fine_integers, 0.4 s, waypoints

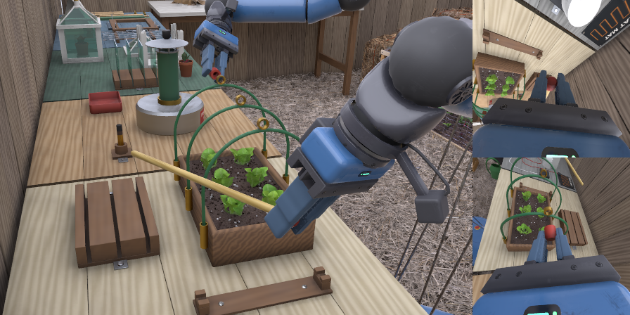R 624 -158 242, 9 86 -50, 84 21 50, 21. L 549 431 236, 48 -24 -85, 76 59 26, 21. Base. Camera 634 872 522, -6 -90 -43, -100 6 1
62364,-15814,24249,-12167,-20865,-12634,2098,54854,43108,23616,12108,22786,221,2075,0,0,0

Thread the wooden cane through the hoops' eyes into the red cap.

62337,-15810,24267,-12164,-20867,-12634,0,52015,47995,25079,14760,19998,-229,0,-19,-4,1
